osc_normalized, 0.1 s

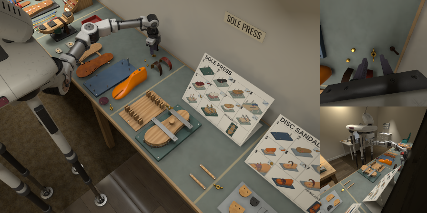R 893 68 890, 0 1 -100, 92 38 0, 35. Base. Camera 72 -943 2043, 39 45 -80, 75 -66 -1

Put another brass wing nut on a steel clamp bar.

[0.000, 0.001, -0.032, 0.000, 0.000, 0.000, 0.35, 0.000, 0.000, 0.000]
